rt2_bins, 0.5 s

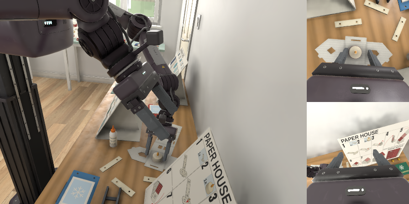R 551 -267 1064, 69 -5 -72, -8 -100 0, 94. L 518 -49 760, -9 -49 -87, -99 17 0, 62. Base. Camera 567 -612 1280, -12 88 -46, 98 18 8

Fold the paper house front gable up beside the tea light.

0 120 175 65 148 174 130 37 135 166 148 104 132 126 111 128 128 128
